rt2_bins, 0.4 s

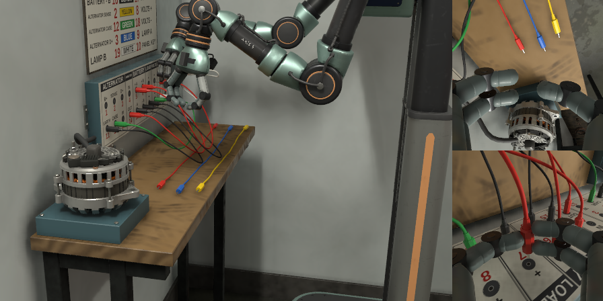R 630 -54 198, 13 59 -80, -2 81 59, 7, tips 0 -12 129, 12 12 130, -12 12 130. L 481 259 202, 18 14 -97, -87 48 -10, 18, tips 0 18 129, 12 -17 130, -12 -17 130. Base. Camera 113 1509 501, 20 -93 -30, -98 -21 1

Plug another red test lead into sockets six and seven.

0 134 131 125 128 128 128 255 128 128 128 128 128 128 128 128 128 128 128 128 128 128 128 219 128 128 128 128 128 128 128 128 128 128 128 128
